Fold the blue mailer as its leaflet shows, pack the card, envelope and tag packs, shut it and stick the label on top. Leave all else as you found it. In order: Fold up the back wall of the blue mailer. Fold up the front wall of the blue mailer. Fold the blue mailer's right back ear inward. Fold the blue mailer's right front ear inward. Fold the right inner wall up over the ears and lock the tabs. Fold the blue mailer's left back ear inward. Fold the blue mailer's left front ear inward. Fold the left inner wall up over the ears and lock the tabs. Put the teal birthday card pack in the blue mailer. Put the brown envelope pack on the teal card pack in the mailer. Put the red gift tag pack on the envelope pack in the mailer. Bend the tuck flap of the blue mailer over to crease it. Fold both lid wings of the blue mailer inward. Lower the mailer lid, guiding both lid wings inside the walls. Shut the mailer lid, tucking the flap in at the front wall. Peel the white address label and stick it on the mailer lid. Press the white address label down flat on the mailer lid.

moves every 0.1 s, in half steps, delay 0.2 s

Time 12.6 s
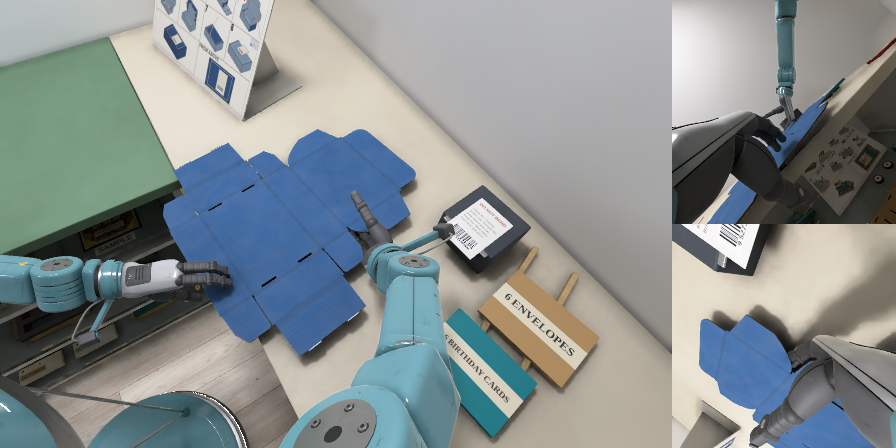C560 R517644337458508591510599495096t515488623i521606624m504606625e510570242 L451659308563577511425564486086t515504624i521400622m504407624e330630306

Lt500509492i500490493m500486491
Ri500499500 Lt500503496
hold
L505500503498498509500
Ri500501500 L509504506493494526500t500501499
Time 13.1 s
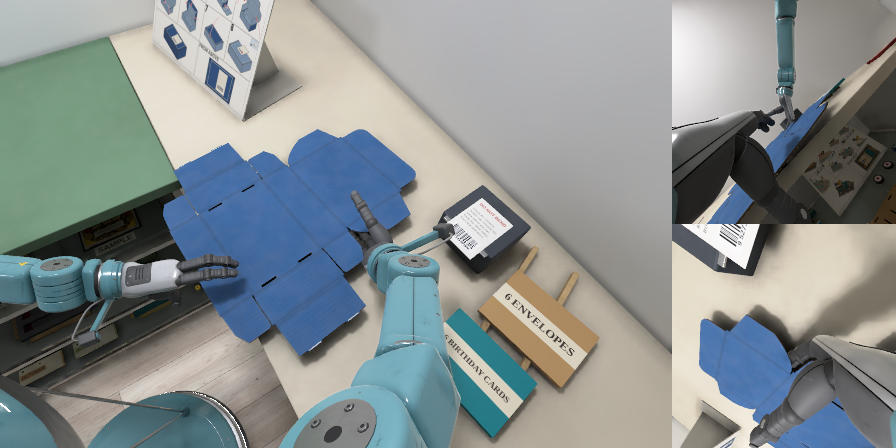C560 R517644337458508591510599495096t515488623i521605624m504606625e510570242 L451659308563577511425564486096t515535607i521371607m504371609e330630306

L512508510492492540500
L512510510491492547500
L511510506491492545500
L511514506490494543500
Ri500499500 L509522506492496532500
